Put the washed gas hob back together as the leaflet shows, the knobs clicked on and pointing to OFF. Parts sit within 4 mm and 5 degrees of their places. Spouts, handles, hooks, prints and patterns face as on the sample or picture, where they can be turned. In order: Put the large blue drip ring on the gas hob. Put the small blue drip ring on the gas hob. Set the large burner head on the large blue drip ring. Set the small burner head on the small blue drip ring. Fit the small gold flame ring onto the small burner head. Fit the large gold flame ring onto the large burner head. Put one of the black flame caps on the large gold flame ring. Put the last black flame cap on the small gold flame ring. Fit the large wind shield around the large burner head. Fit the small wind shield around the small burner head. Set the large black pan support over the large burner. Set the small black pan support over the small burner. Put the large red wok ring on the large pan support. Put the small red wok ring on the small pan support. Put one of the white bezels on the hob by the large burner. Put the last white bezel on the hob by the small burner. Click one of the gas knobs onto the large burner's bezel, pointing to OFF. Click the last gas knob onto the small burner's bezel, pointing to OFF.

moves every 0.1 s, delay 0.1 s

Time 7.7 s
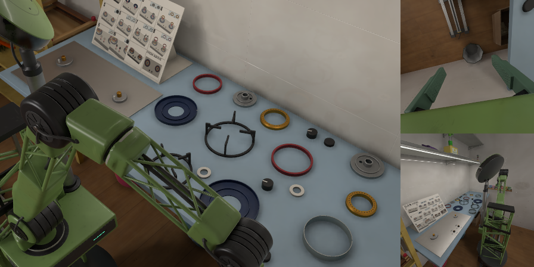C544 R520748360500600500567500574104e428652421

hold
R500499500
R500495500e500495500
R500490500e500489500
R500485500e500484500
R500481500e500481500
R500476500e500479500
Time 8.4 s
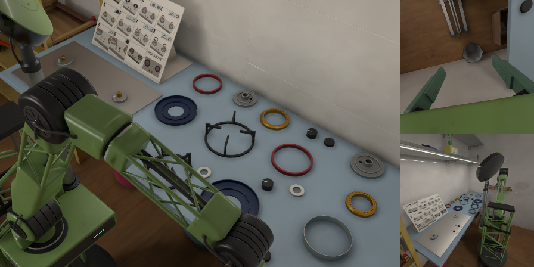C544 R520744360500600500567500574104e428648421

R500474500e499478501
R500476500e499479501
R500480500e500480500
R500481500e500480500
R500480500e500480500
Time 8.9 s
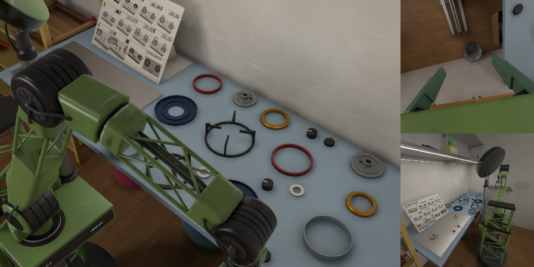C544 R520731360500600500567500574104e427636421

R500480500e500480500
R500480500e500480500
R500481500e500480500
R500480500e500480500
R500480500e500480500
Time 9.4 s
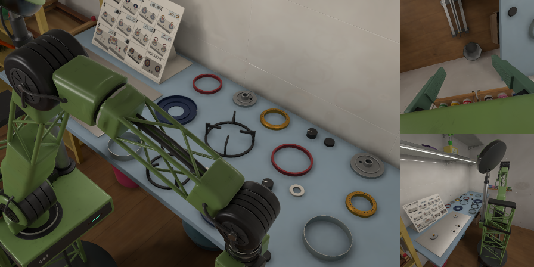C544 R520720360500600500567500574104e427625421

R500480500e500480500
R500481500e500480500
R500481500e500480500
R500480500e500480500
R500480500e500480500
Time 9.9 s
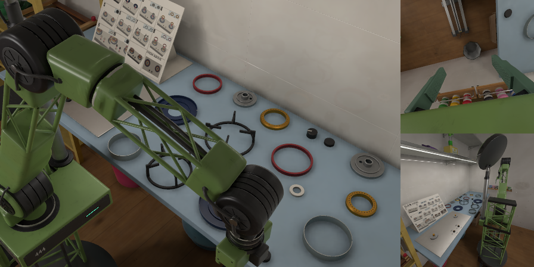C544 R520709360500600500567500574104e427614421

R500480500e500480500
R500481500e500480500
R500480500e500480500
R500480500e500480500
R500482500e501480500
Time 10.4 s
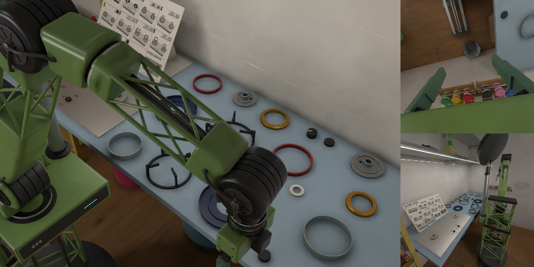C544 R520698360500600500567500574104e427603421

R500486500e502480499
R501491500e501486499
hold
hold
hold
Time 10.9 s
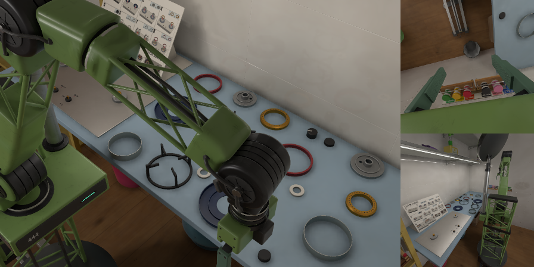C544 R520692360500600500567500574104e428595421

hold
hold
hold
B498500506
B493500517
B487500531
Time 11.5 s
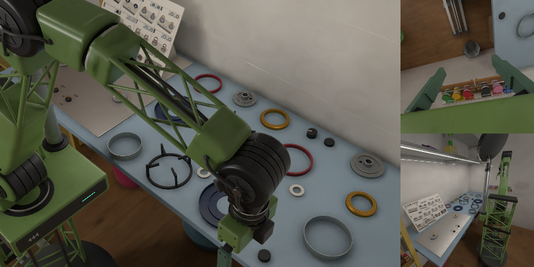C544 R521692361500600500566500575104e428595422

B481500544
B477501555
B473503563
B471504569
B469505573
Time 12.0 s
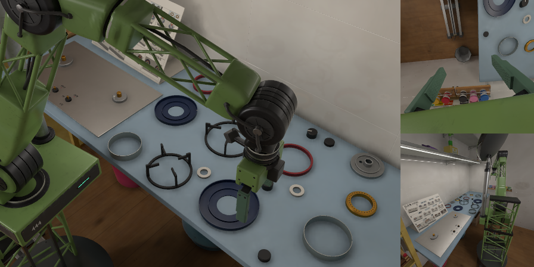C544 R530692399500600500552500585104e428595443

B469507575
B470509574
B472511570
B475511564
R500500500 B479510555
